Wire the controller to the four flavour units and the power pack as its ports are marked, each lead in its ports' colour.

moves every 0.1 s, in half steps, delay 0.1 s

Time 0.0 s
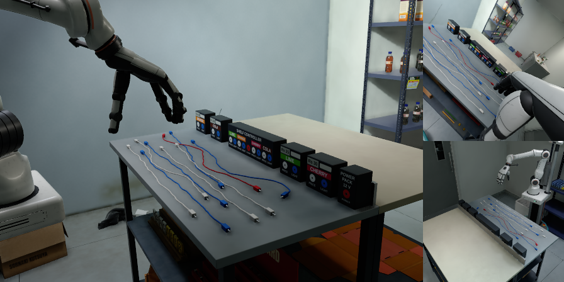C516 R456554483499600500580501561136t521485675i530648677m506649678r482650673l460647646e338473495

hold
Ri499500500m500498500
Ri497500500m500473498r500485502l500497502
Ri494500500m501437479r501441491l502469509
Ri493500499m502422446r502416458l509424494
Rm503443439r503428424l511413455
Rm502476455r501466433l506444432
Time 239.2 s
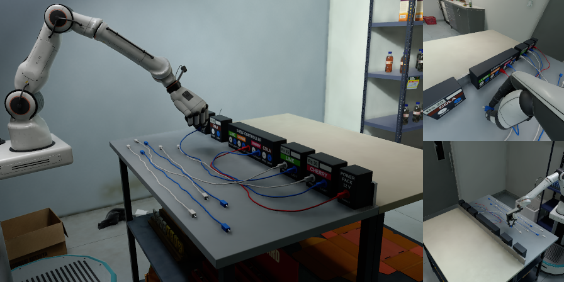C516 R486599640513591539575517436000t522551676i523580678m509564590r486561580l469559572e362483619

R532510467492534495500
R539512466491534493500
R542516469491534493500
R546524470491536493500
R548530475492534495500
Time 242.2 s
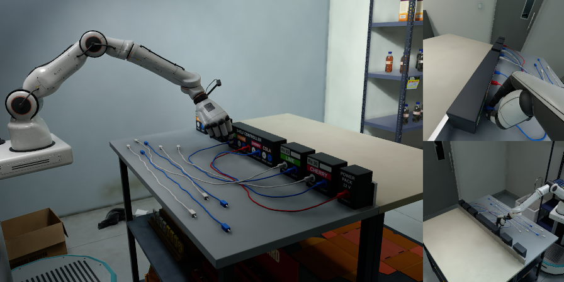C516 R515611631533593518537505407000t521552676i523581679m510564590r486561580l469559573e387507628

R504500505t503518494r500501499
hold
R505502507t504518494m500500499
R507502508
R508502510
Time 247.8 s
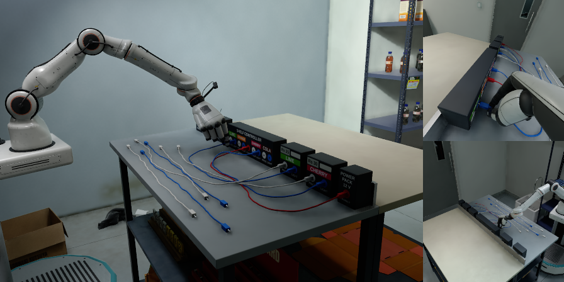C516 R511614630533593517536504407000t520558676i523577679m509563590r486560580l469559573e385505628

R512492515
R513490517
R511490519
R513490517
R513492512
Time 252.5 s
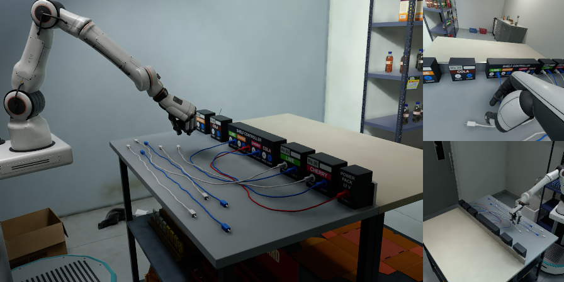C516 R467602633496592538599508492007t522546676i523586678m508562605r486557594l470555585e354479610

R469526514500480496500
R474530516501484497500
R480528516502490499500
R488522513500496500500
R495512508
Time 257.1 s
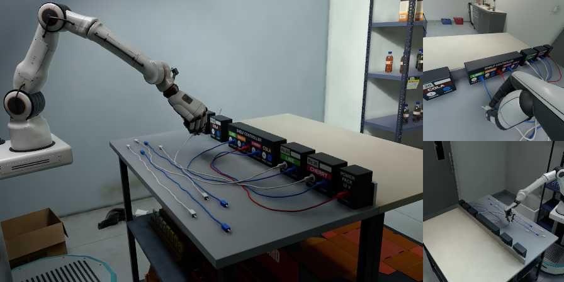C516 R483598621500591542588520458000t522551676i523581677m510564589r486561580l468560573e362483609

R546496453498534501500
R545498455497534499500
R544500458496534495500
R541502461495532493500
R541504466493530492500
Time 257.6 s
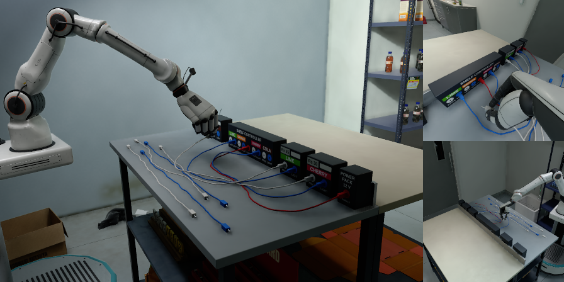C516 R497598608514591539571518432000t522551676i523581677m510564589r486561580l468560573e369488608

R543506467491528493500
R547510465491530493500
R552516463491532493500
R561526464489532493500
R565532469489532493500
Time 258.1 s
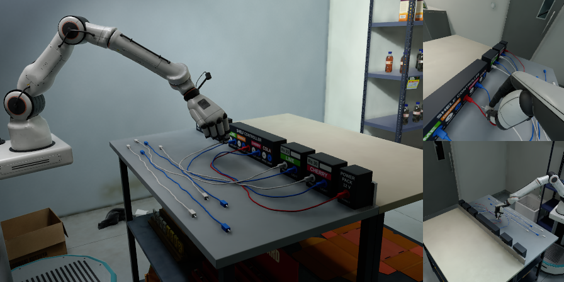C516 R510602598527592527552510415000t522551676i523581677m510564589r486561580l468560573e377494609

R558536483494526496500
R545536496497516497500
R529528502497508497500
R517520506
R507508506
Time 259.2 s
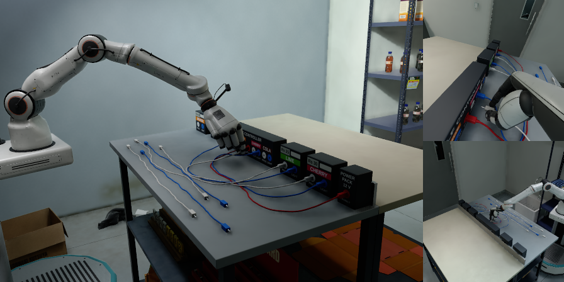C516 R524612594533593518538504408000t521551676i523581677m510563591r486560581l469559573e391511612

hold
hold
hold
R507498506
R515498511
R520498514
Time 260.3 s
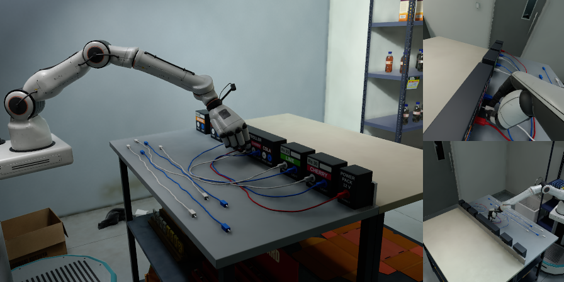C516 R530612598533593518538504408000t522551676i523582678m510563592r486560582l469559574e395517613

hold
R503496503i500495499
Rt502506498i500494498m499501499r500500499l501500499
Rt502507498i501492498m499501498r500501498
R498498501t502508498i501491497l500501498
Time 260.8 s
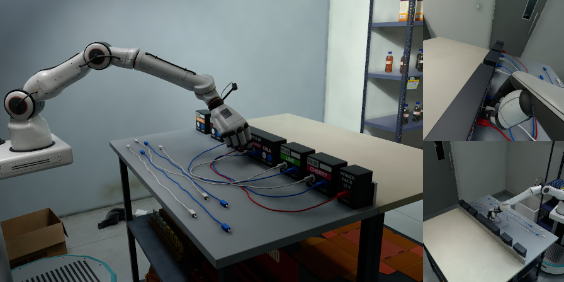C516 R531612598533593518538504408000t521552676i523582678m509563592r486560582l469559574e395518613

Rt503509498i502490497m500500498
Rt503513496i502487495
R499498503t503516494i503484494r499500499
Rt503517494
R501498504i503483494
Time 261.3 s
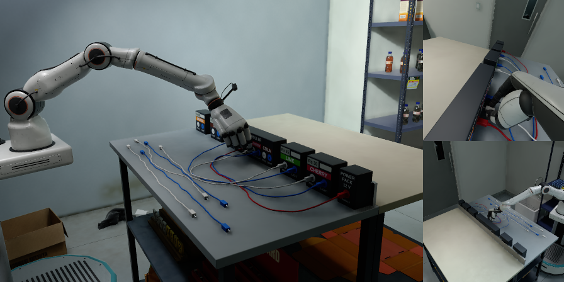C516 R531612598533593518538504408000t521552676i523581677m509564590r486561580l469560572e395518614

R505498507r500501499
R505500509
R505500509
R505500509
R506500511
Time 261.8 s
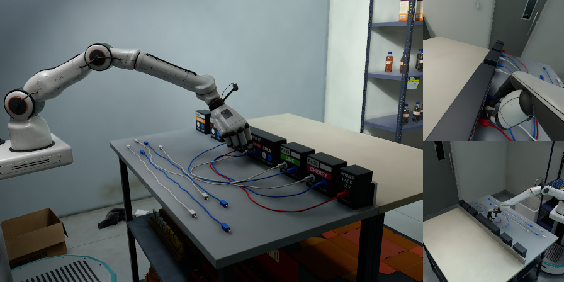C516 R532612599533593518537504407000t521552676i523581677m509564589r486561579l468560572e396519614

R505500509
R508500510
hold
hold
hold
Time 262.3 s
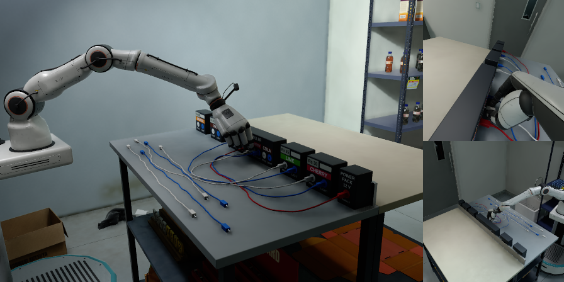C516 R533612599533593518537504407000t520553676i523581677m509564589r486561579l468560572e396520614

R500500504t503508498i502491498
R496498501t500499500i500499500
R498498501i500501500
R496498501t499498500i499501500
R489500498
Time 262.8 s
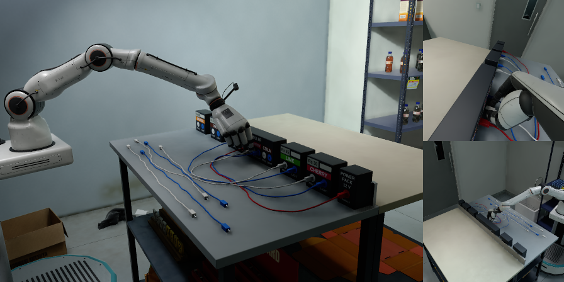C516 R532612599533593518538504407001t520551676i523583678m509564589r486561579l468560572e396519614

R480500492500500500500
R475500490i500500499
R476502492
R483506494
R490510495m500500501r500500501l500500501
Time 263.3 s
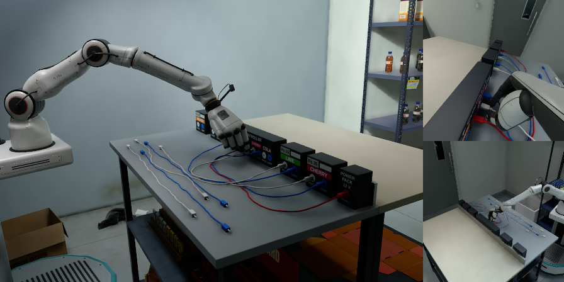C516 R528613597533593518538504407002t520550676i522583677m509564589r486561579l468560572e393514613

Rt501499500m500500503r500500504l500500504
Rt501498501i500501501m500498510r500499506l501497507
R498498501i500501501m500499507r500497510l502497508
Rt501498501i500501501m500497507l501497506
Rt501503500i500498500m500500508r500497508l501499506
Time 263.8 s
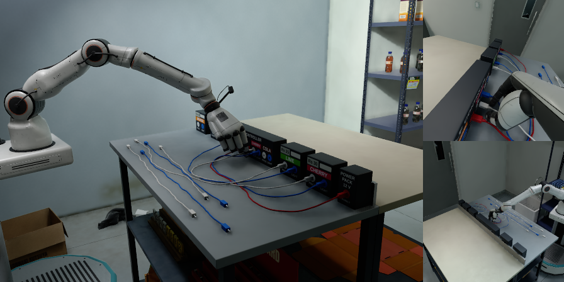C516 R527615597533593518538504407004t520548677i523585678m509562598r486558589l469556581e394515613

Rt501506500i500495500l501499504
Ri500494500
Rt500505500i500495500
Rt500505500i501494500
Rt500505500i501494500
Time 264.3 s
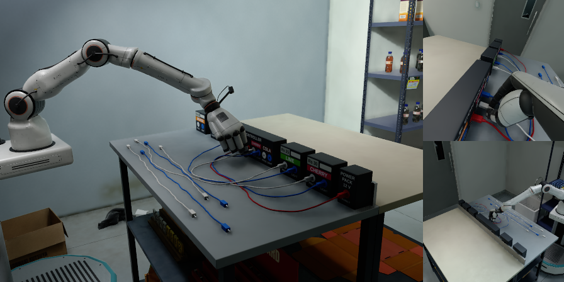C516 R527614597533593518538504407000t521554677i523579679m509562605r486557594l470555585e394515613

Rt500505498i501494498r500500499
Rt501514496i502485495m500500497r500501496l500501497
Rt502521493i504478492m500499495r500500496l501500496
Rt502522493i504477492r500500496l501501496
Rm500500495r500500496l501501496
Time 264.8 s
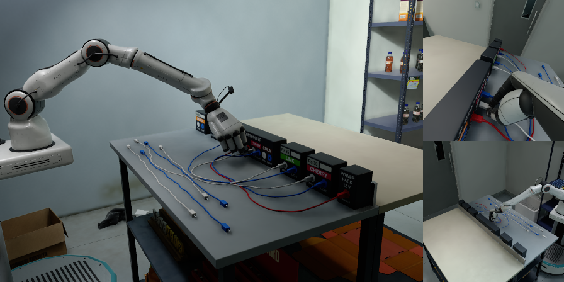C516 R527615596533593518538504407000t521557677i524577679m509561601r486557590l470556581e394515613

Rm500500495r500500496
Rr500501496l501501497
Rm500500496r500501496l500501497
Rm500500496r500501496l500501497
hold
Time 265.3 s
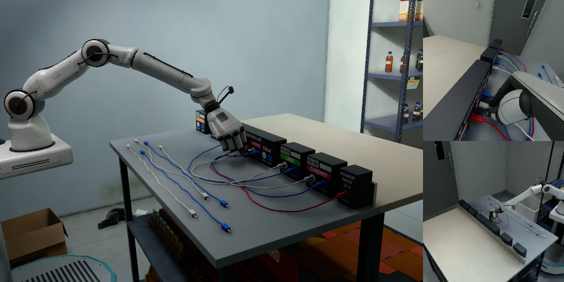C516 R527614596533593518538504407000t521557677i523577679m509561595r486558585l470558576e394515613

R498496501m500501496r500501496l500501497
R499494503
R501492504
R505490507m500502498r499502499l500501499
R507490508
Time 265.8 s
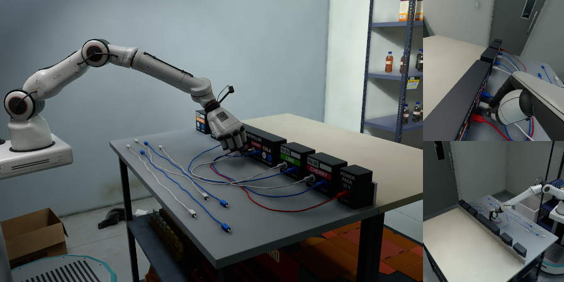C516 R528614597533593518537505407000t520557677i523577679m509563590r486559580l469559573e394515613

R509490512
R511492513
R512492515
R513490517
R511488519
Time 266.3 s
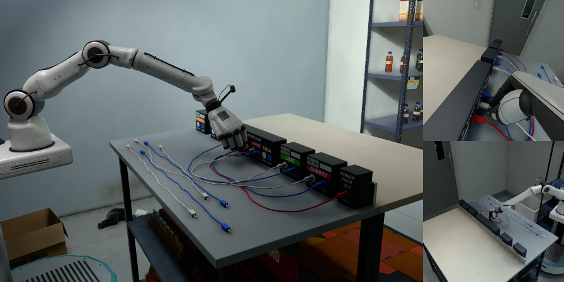C516 R528613597532593517537505407000t519558677i523578680m509564589r486560580l469560573e394516613

R512490515
R513490512
R515492511
R515494511
R514494516
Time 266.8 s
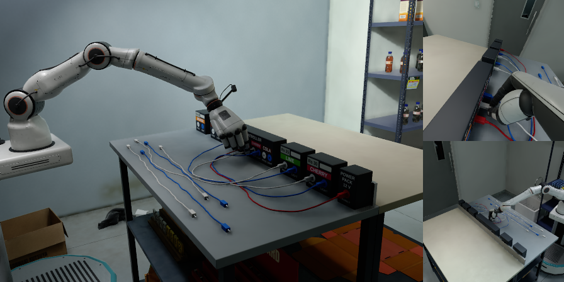C516 R529613597532593517536505407000t519559676i523579680m509564589r486560580l469560573e395518614

R515492518
hold
R515490518
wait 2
R505494507t504516494i504478492m500499501l501499501
R496498500t504505497i502489495m500497505r500498503l500500503
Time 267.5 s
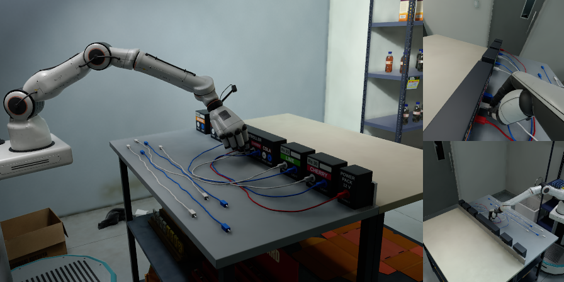C516 R529613597533593517536504407000t519559676i523579680m509564589r486560580l469560573e395517614

R496498500t503492500i500503498m500500509r500498509l501498506
Rt502488500i499511500m500499510r500498512l501498506
Rt501487501i499509499r500499509l501498505
R499490503t500492501m499500503r500499506
R503480507i500501499m499500503l500500502
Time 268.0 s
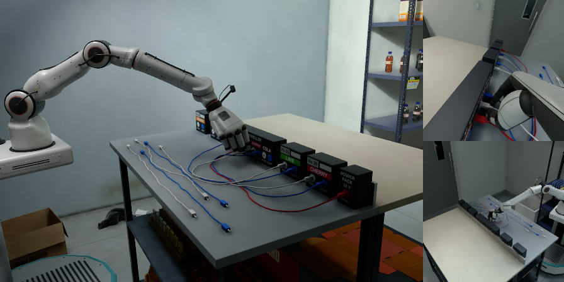C516 R529614598533593518538504407004t521550676i522587678m509562600r486557592l469557580e394516614

R504466516i500499500m500500503l500500502
R485454518500494500500t501494501m500500503l500500502
R460452513503488501500m500500503l500500502
R436454511505478502500t500498500l501499502
R420460515506470504500t500502500
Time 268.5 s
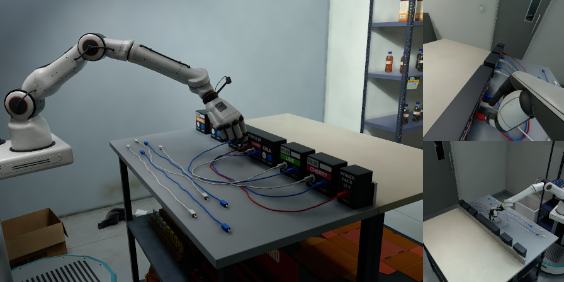C516 R523603602531592522546506411009t522544677i522587678m509562605r486557594l469557583e387505613

R416468521508466505500
R421478523509464507500
R429486522507466508500l500499501
R436490522507468508500
R441494520507470508500
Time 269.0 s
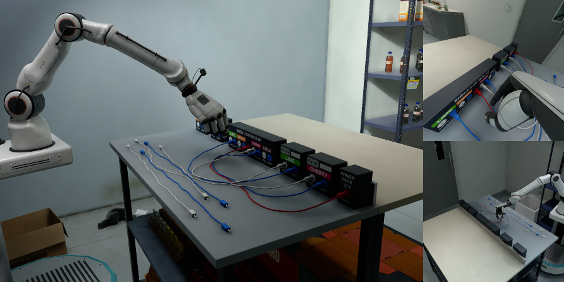C516 R502598609517592536570514430007t522546677i522586678m509562605r486557594l469555585e371490610

R445496518507470506500
R446496520505470507500
R444498523504470505500
R443500524503468503500
R439502525501466502500
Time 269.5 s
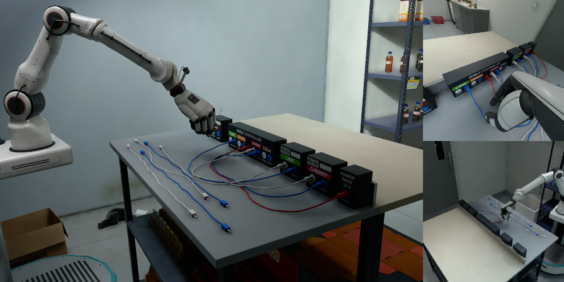C516 R487597615503591541586519453007t522546677i522586678m509562605r486557594l469555585e363484608

R437502526500466500500
R438502528501466497500
R438504528500466496500
R438506528500466496500
R438508529500468494500
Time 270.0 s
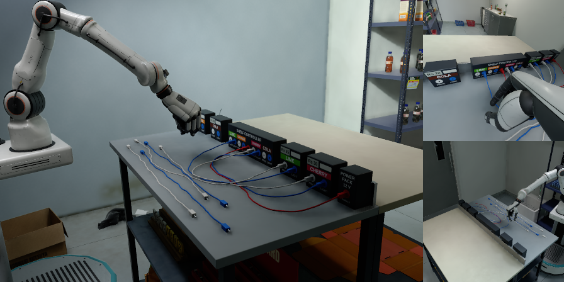C516 R470599623493592539597515482007t522546677i522586678m509562605r486557594l469555585e355479608

R437508530499468492500
R435510533501468491500
R433514533502468493500
R429522537502468493500
R428526542504468494500
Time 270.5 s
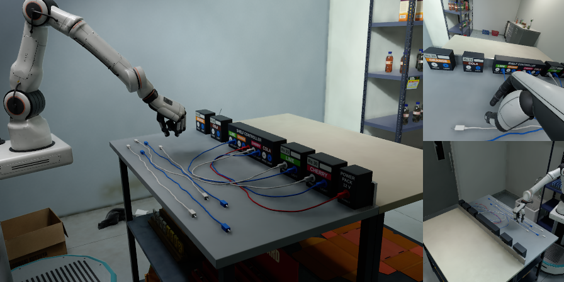C516 R452602632490593535599507511007t522546677i522586678m509562605r486557594l469555585e347476609

R438530540503474497500
R451532535502482499500
R469530525502490499500
R483524517
R492512507
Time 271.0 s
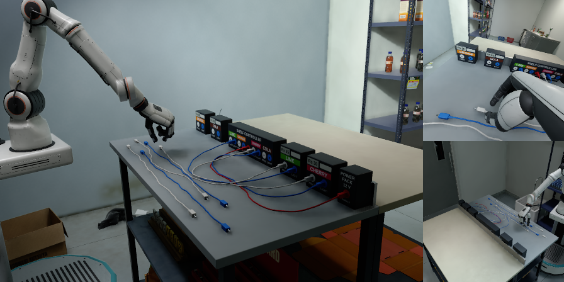C516 R441610640487593535597504525007t522546677i522586678m509562605r486557594l469555585e347476610

R496504501501500502500
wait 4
R500498500
hold
R500498500
hold
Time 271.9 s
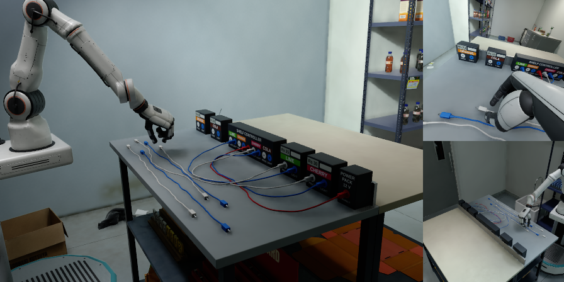C516 R440611640486593535597505526007t522546677i522586678m509562605r486557594l469555585e348476609

hold
R499504509
R500510517500498500500
R499520522500494500500
R499524522
R497526516500498500500
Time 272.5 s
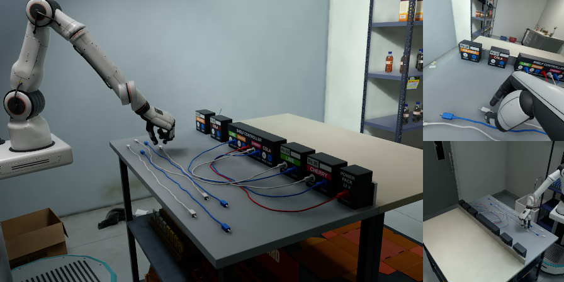C516 R441615645485593535596505528007t522546677i522586678m509562605r486557594l469555585e352478610

R499524509
R500518504
R499512503
hold
hold
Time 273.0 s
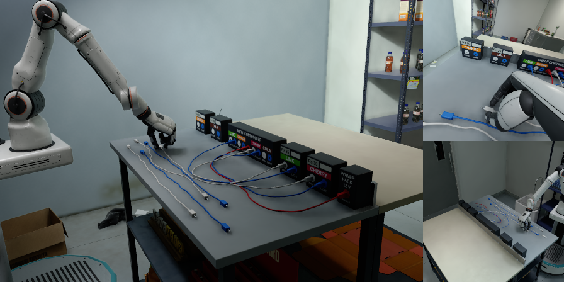C516 R441619646485593535596505528006t522546677i522585678m509562605r486557594l469555585e355479611

R496504500500498500500t500503500i500500501
R496502500t500505500i500497501
Rt500505500
Rt499505500i500495500
Rt500505500i501493500
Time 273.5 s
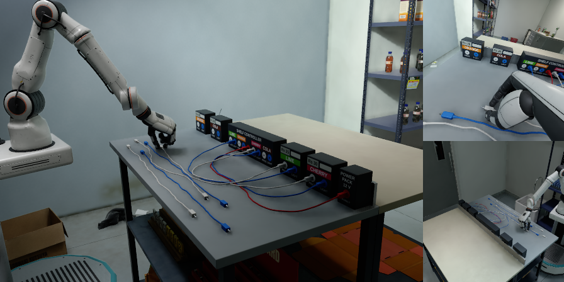C516 R441618646486593535596504529001t522551677i522584679m509562605r486557594l469555585e355479611

Rt500502499i501496499
Rt501507497i501492497m500500498r500501498l501501498
Rt501512496i502489495m500499495r500500496l501501496
R496502501t501514496i501487496r500500496
R496492500i502488496m500500495r500500496l501501496
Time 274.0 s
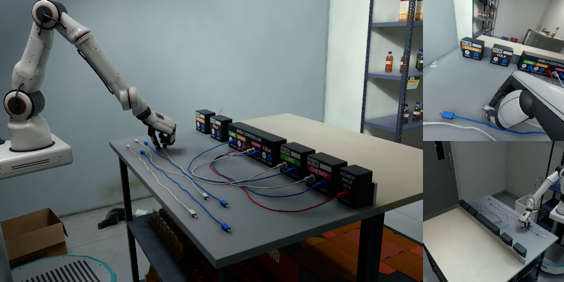C516 R441619646485593535596504529000t522552677i523581678m509562601r486557591l470556582e355479611

R497480499500502500500m500500496r500500496l501501496
R504462499500506500500t501510497i502489497m500500496r500500496
R509450497501510502500t501507498i501494498m500500496r500501496l500501497
R517448494500518504500t501506498m500500496r500501496l500501497
R524452491498524505500t501508498i501493498m500500496r500501496l500501497
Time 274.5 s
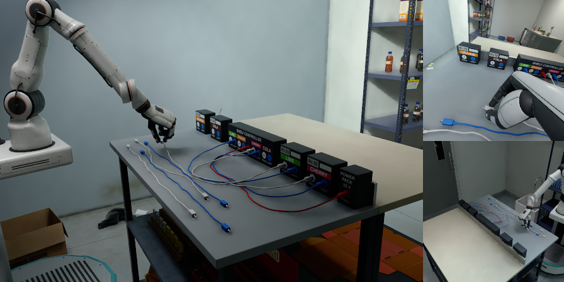C516 R442610645487592536597505523000t522552677i523581679m509562596r486557585l470558577e349477611

R529458491498526507500t501509497i501491497m500500496r500501496l500501497
R531468491498526507500t501511497i501490497m500501496l500501497
R534474489500524506500t501512496i501489496r499502498
R534480489500524506500t501513496i502488496m500501498
R536484489501526508500r499502499
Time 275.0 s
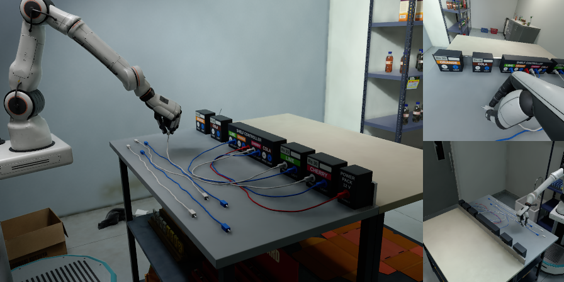C516 R452601642490592538599512497000t522552676i523581678m509563590r486559580l469559573e345475612

R533486490500526506500m500501499r500502499
R534488489500526506500
R534490489500526506500
R534494489500528504500
R533494490501528502500
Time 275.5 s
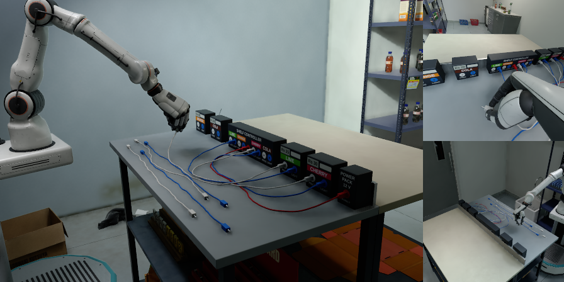C516 R462598639494591541594519472000t522552676i523581678m509564589r486561580l469559572e348477613

R533496492501526502500
R533498490500526500500
R531500491500526500500
R530498493499526498500
R530502493497526499500
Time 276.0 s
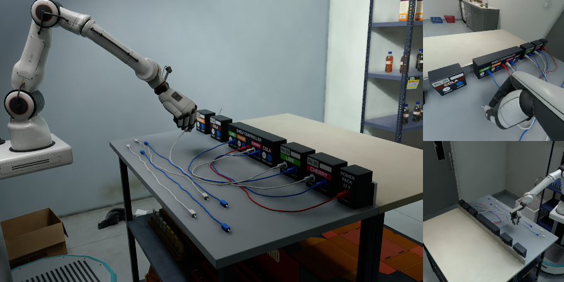C516 R471598637502591542586520453000t522552676i523581678m509564589r486561580l469559572e352478614

R530502493497526497500
R528502494496524495500
R530504495496526495500
R532506494496528495500
R537508497493528494500
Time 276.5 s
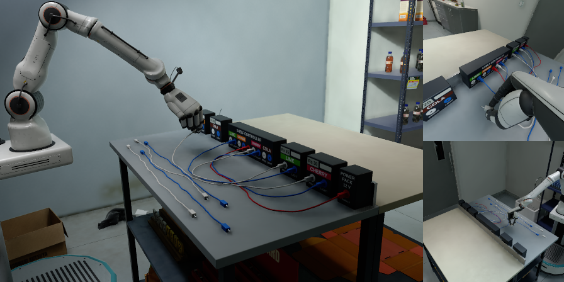C516 R482600635515592537571516431000t522552676i523581678m509564589r486561580l469559572e359481618

R544512497493532492500
R549516499491536493500
R551522500491536493500
R553528504492534495500
R545534507494528496500
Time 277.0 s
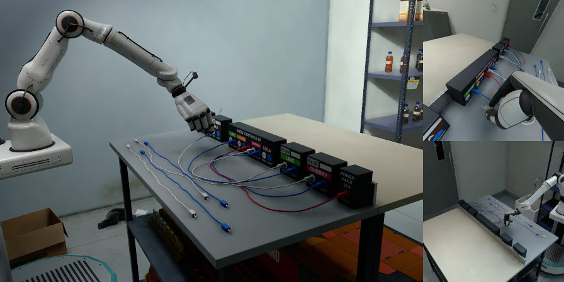C516 R496605634530593523547507412000t522552676i523581678m509564589r486561580l469559572e372491625

R538534509497522497500
R526528507
R517520506499504498500
R507508502
Rt502509497i501492497
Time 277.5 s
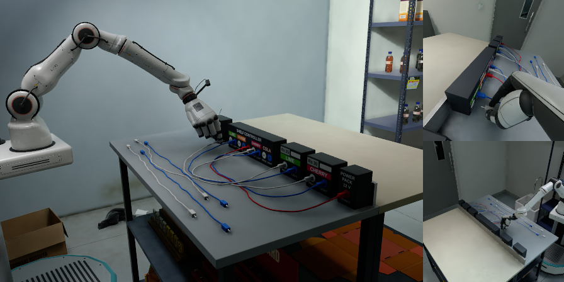C516 R504612635533593518537505407000t522552676i523581678m509564589r486561580l469559572e380499629

Rt501505498i500495498
Rm500499501r499500501l500500501
Rm500499502l501499502
R498498501t501506499r500499502
R501498504
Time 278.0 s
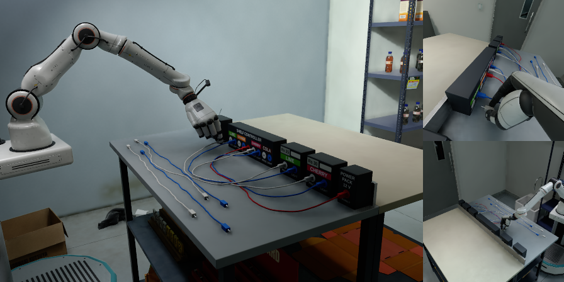C516 R504612635533593518538505407000t522551676i523582678m509563591r485560581l469558574e380499629

R509498507
R516498509
R518496508
R514498508
R511498507
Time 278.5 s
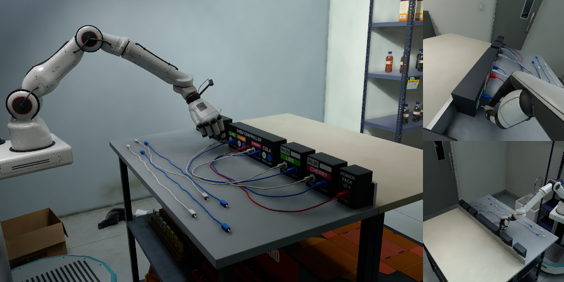C516 R508612638533593518537505407000t522552677i522582678m509563591r486560582l469558574e382503630

R508496505m500500501l500500501
R506498504
R505498502
R503498503
R501496502
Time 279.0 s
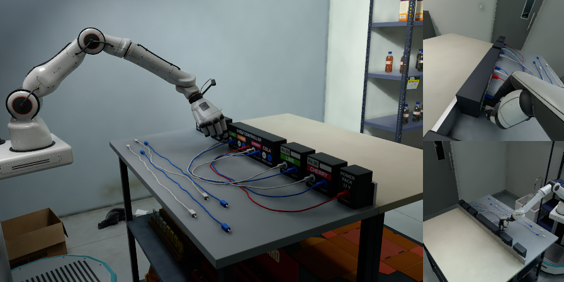C516 R510612639533593518537505407000t522552677i522582678m509563592r486560582l469558575e384504631

Rt502507498i501493498l501500500
Rt502508498i501492498m500500499r500501499l501501499
Rt502510497i502490497m500500498r499501498l500501498
Rt502511497i502489497
R501498502t503516495i503483495
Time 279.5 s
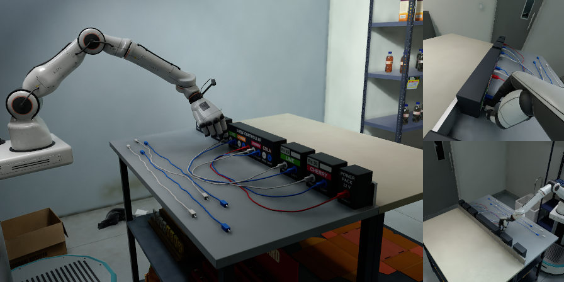C516 R510612639533593518537505407000t522552676i523582678m509563590r485561581l469559573e384504631

Rt503518494i503481494r500501499
R503500503t503519494i503481493m500501499
R504500505i503481493l501500499
R505500507r500500499
R505500509
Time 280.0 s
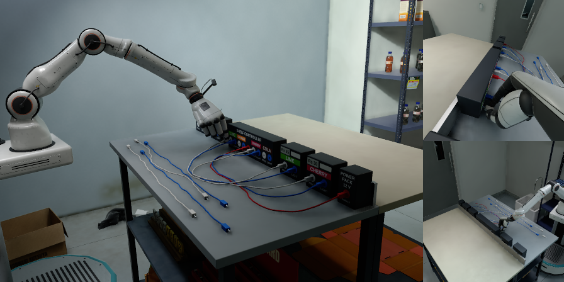C516 R510612639533593518537505407000t521553676i523581678m510564589r486561580l469559573e384505631

R507500508
R508500510
R508500510
R508500510
R510500509
